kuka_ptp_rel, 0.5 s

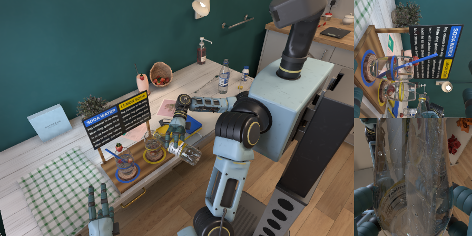R joints 31 -11 -48 73 -97 75 -65, 318 248 167, -48 81 -33, 6 -34 -94, 37, tips 18 -27 130, 19 27 130, -19 31 131, -19 -31 131. L joints -21 34 58 69 122 -90 85, 339 568 165, 86 -51 -7, 3 -8 100, 112, tips 19 66 131, 19 -66 131, -19 -66 131, -19 66 131. Torso joints 710. Base. Camera -102 639 823, 54 -54 -65, -73 -68 -4

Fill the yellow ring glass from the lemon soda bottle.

R: GRIP(22.6)
